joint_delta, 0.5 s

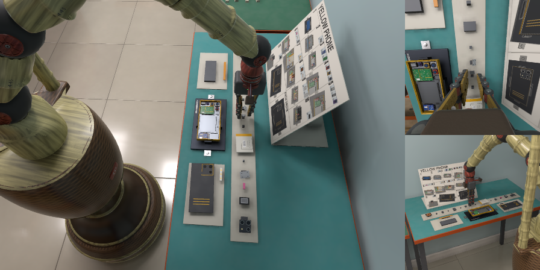R joints -25 37 17 84 0 42 -73, 625 273 44, 0 0 -100, 99 13 0, 23. Torso joints 178. Base. Camera 612 -294 835, -13 49 -86, 98 19 -3

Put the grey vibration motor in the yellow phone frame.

R500502503500499492504500
